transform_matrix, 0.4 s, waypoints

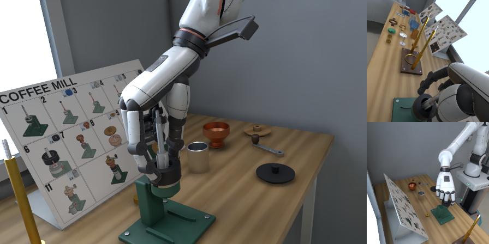R 559 258 929, -7 4 -100, 44 90 0, 16, tips -7 41 177, 48 95 177, 9 63 100, -14 58 89, -31 58 79. Base. Camera 230 577 1168, 62 -70 -35, -77 -64 -8
matrix: -0.893 0.444 -0.072 0.559 0.443 0.896 0.035 0.258 0.080 0.000 -0.997 0.929; gripper: 0.016; thumb: -0.007 0.041 0.177; index: 0.048 0.095 0.177; middle: 0.009 0.063 0.100; ring: -0.014 0.058 0.089; little: -0.031 0.058 0.079
base: 0.000 0.000 0.000

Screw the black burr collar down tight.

matrix: -0.893 0.445 -0.070 0.559 0.443 0.896 0.035 0.259 0.078 0.001 -0.997 0.929; gripper: 0.012; thumb: 0.006 0.044 0.177; index: 0.039 0.094 0.177; middle: 0.009 0.063 0.099; ring: -0.014 0.058 0.088; little: -0.030 0.058 0.079
